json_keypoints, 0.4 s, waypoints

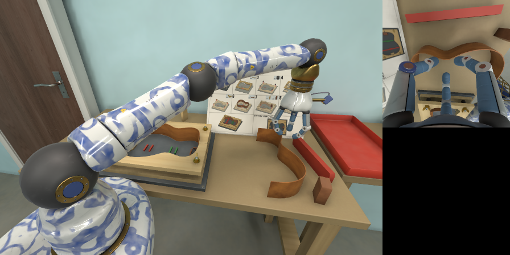R 465 -483 121, -1 1 -100, -92 38 1, 36, tips 0 -26 146, 23 13 146, -22 13 147. Base. Camera -117 -280 463, 84 20 -51, 21 -98 -4
{"arm": {"points": [465.7, -483.6, 240.6, 490.7, -493.5, 120.4, 439.2, -472.3, 120.8], "thumb": [0.0, -25.9, 146.3], "index": [23.0, 13.1, 146.2], "middle": [-21.9, 12.7, 146.6]}, "base": [0.0, 0.0, 0.000]}

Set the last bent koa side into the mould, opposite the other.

{"arm": {"points": [465.7, -475.2, 186.8, 491.6, -485.5, 66.8, 440.1, -464.7, 66.7], "index": [23.0, 13.2, 146.2], "middle": [-22.2, 12.8, 146.7]}}
